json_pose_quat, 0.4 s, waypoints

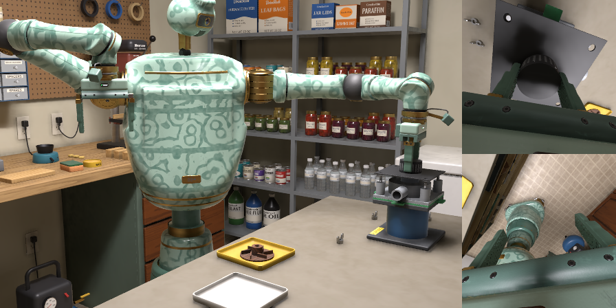R 362 -242 332, 0 0 -100, 0 -100 0, 110. L 430 573 209, -1 -1 -100, 71 -70 1, 58. Base. Camera 1687 -214 493, -96 21 -18, 22 98 0
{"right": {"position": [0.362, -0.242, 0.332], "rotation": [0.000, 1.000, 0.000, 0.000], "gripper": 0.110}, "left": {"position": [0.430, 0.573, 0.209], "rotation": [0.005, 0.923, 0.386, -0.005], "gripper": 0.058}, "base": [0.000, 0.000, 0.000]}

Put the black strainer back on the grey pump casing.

{"left": {"position": [0.429, 0.574, 0.199], "gripper": 0.045}}
